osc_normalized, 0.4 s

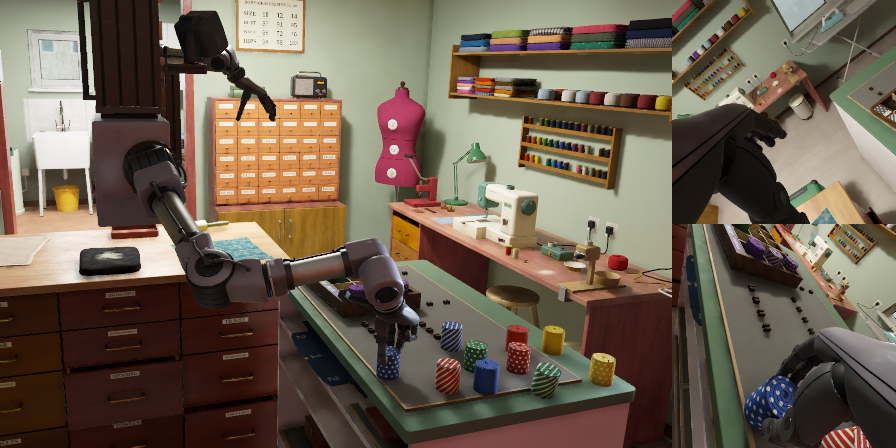R 483 -567 965, 1 0 -100, 71 71 0, 43, tips 15 17 124, 23 76 126, 5 75 126, -11 40 66, -27 37 59. L 416 414 1378, 0 0 -100, -100 0 0, 96, tips 15 12 123, 26 -105 124, 5 -106 125, -16 -106 122, -40 -102 103. Base. Camera -53 -1673 1545, 34 91 -24, 94 -34 3

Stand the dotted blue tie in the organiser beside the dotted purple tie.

[0.030, 0.058, 0.305, 0.000, 0.000, 0.000, 0.51, 0.004, 0.059, -0.008, -0.007, -0.028, -0.004, 0.000, -0.034, -0.008, 0.000, 0.000, -0.022, 0.001, 0.001, -0.023, 0.000, 0.000, 0.000, 0.000, 0.000, 0.000, -1.00, 0.000, 0.000, 0.000, 0.000, 0.000, 0.000, 0.000, 0.000, 0.000, 0.000, 0.000, 0.000, 0.000, 0.000, 0.000, 0.000, 0.000, 0.000]
